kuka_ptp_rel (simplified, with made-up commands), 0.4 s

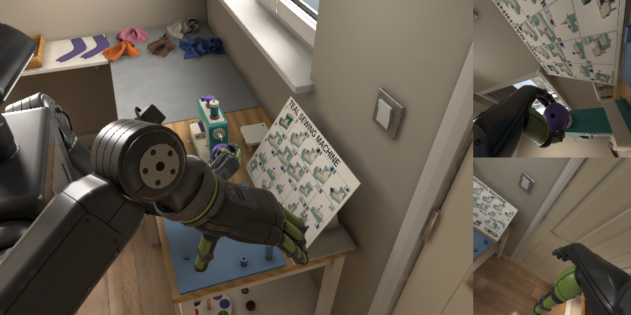R joints 8 118 32 111 -67 82 -146, 360 -336 510, 0 0 -100, 100 0 0, 96, tips 15 -12 123, 21 106 124, 4 106 125, -13 107 122, -28 104 102. L joints 15 11 -39 96 -81 -90 12, 484 269 166, 9 99 -11, -92 4 -40, 51, tips 16 -13 124, 24 -79 125, 6 -79 125, -10 -43 56, -22 -42 51. Torso joints 424. Base. Camera 261 -632 930, 22 73 -64, 96 -30 -1

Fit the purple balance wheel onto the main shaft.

L: PTP_REL {A1 4.03, A2 0.43, A3 1.06, A4 -10.11, A5 -5.35, A6 -1.98, A7 7.02}
L: GRIP(36.2)
